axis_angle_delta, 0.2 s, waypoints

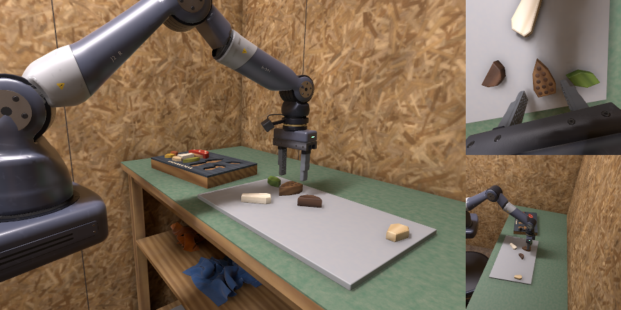R 605 -246 66, 0 0 -100, 17 98 0, 61. Camera -89 -609 286, 75 62 -22, 64 -77 0

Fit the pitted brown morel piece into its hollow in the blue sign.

position: 0.0 0.1 0.0; rotation: -0.90 -0.41 0.15 0.1
